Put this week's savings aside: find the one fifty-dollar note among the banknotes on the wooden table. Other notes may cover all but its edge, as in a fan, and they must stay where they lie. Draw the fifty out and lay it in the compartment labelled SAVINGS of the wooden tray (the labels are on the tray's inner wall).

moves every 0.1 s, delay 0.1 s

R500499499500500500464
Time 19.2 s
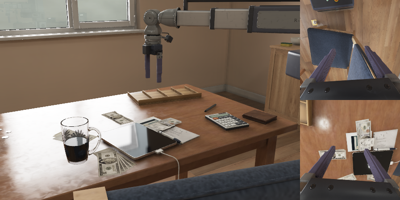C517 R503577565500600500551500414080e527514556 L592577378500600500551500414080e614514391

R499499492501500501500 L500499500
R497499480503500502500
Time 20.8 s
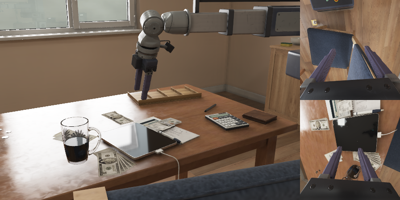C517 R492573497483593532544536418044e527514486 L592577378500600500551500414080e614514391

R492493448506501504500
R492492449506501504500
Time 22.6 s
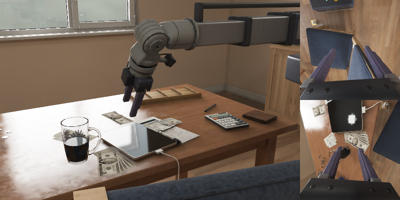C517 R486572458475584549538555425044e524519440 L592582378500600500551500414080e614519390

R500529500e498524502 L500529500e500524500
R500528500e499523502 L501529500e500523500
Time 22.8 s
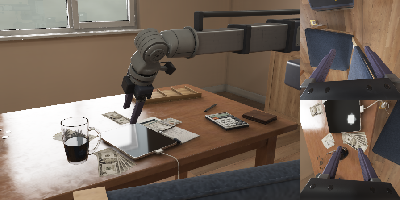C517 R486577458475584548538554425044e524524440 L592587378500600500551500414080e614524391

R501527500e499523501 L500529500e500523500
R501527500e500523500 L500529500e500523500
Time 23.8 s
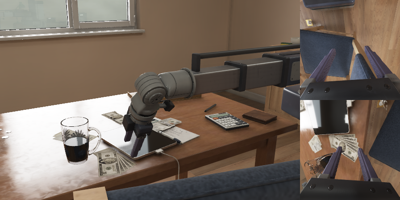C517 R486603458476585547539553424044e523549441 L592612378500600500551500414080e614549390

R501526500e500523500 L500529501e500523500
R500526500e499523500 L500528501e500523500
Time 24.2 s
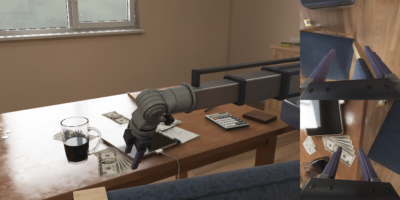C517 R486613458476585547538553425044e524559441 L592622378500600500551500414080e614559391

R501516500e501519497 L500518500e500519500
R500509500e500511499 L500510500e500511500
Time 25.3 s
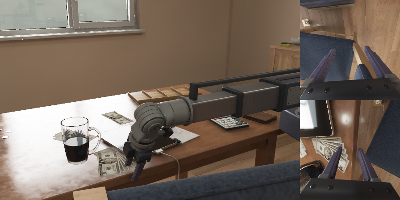C517 R486622457478587544539549422044e523567442 L592630378500600500551500414080e614567391

R501502500497500499500
R501502500497500499500
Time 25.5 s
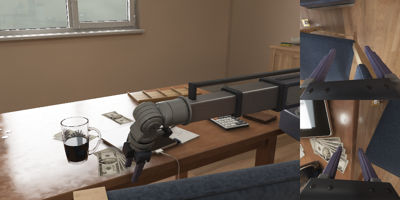C517 R486622457478588543540548421044e522567442 L592630378500600500551500414080e614567391

R500502500498500499500
R501501499499500499500
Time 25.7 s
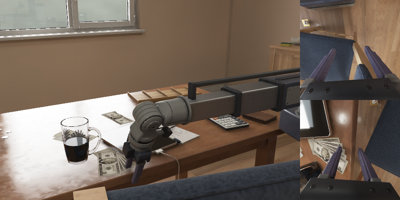C517 R487623457479589541540546421044e522567443 L592630378500600500551500414080e614567391

R501501497499500499500
R504501493
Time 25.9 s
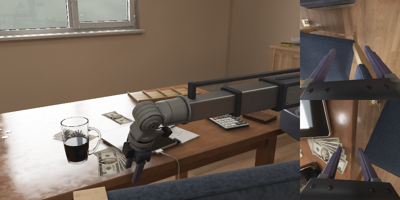C517 R487623457480589541540546420045e522567443 L592630378500600500551500414080e614567391

R507501488
R509501485
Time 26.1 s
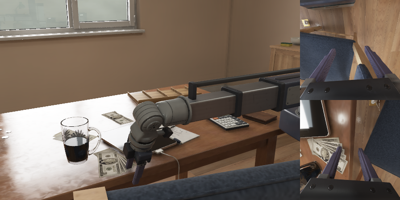C517 R488623455480589541540546420045e523567442 L592630378500600500551500414080e614567391

R508501485
R506501490
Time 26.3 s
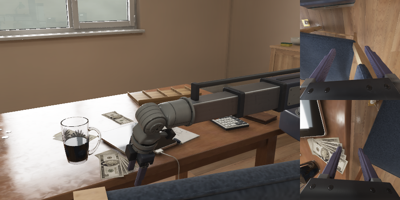C517 R489623453479589541540546420045e523567440 L592630378500600500551500414080e614567391

hold
hold
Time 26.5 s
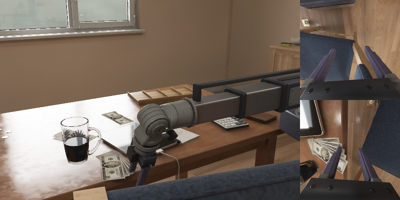C517 R490623451479589541540546420045e524567439 L592630378500600500551500414080e614567391

hold
R500499500500500500500
R499497502502500501500
R496495509504500502500
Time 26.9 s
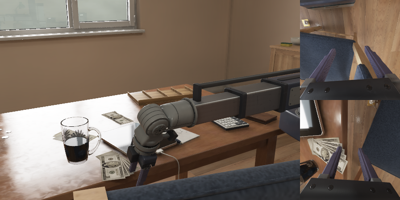C517 R490623451479589541540546421044e525567438 L592630378500600500551500414080e614567391

R493493516505500502500
R492493518505500502500
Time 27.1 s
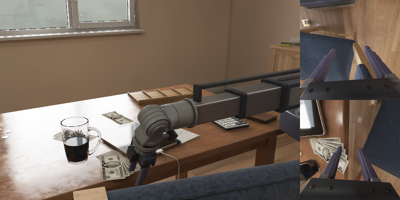C517 R489622454478587544539549422044e524567439 L592630378500600500551500414080e614567391

R494494514505500502500
R497494508504500502500
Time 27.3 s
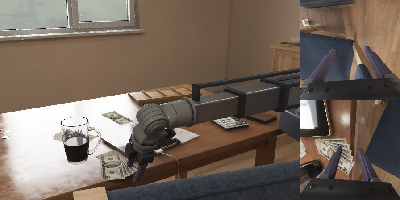C517 R487621456477586546539552424044e524567440 L592630378500600500551500414080e614567391

R499494503504500502500
R500494500504500502500
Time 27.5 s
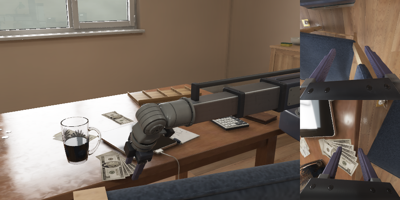C517 R487620458476584549538554425044e524567440 L592630378500600500551500414080e614567391

R501494499504500502500
R501493499504500502500
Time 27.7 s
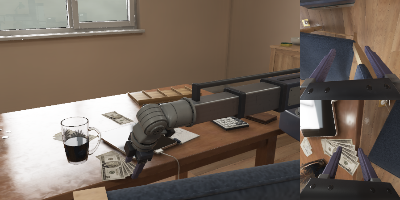C517 R487619458475582551537557427044e524567439 L592630378500600500551500414080e614567391

R500494500504500502500
R500496500
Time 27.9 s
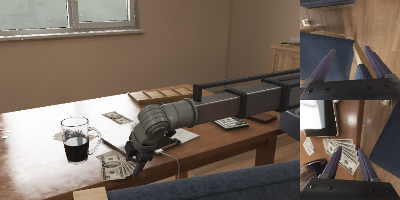C517 R487618458474580553536559428044e525567438 L592630378500600500551500414080e614567391

R500498500501500501500
hold
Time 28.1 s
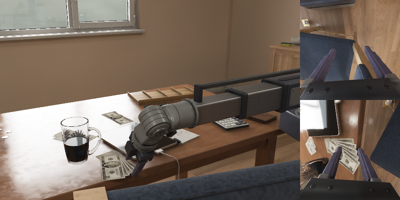C517 R487617458473579555536561429044e525567437 L592630378500600500551500414080e614567391

hold
R501499500500500500460
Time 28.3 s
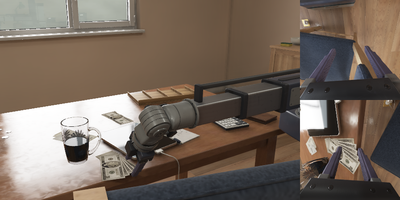C517 R487617458473579555536561429044e525567437 L592630378500600500551500414080e614567391

R501499500500500500460
R500499500500500500460
R500499500
hold
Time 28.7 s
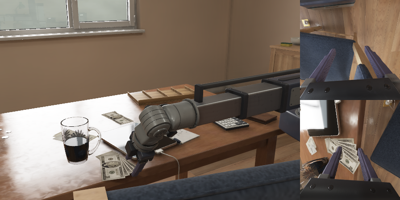C517 R487617458473579555536561429043e525567437 L592630378500600500551500414080e614567391

R500499500500500500462
hold
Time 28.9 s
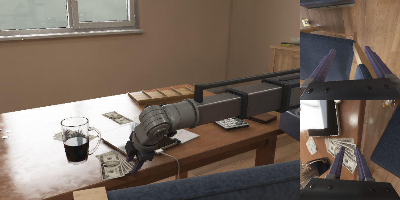C517 R487617458473579555536561429024e525567437 L592630378500600500551500414080e614567391

hold
hold
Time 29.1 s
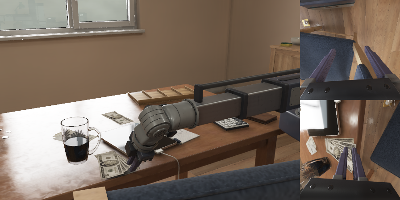C517 R487617458473579555536561429002e525567437 L592630378500600500551500414080e614567391

hold
hold
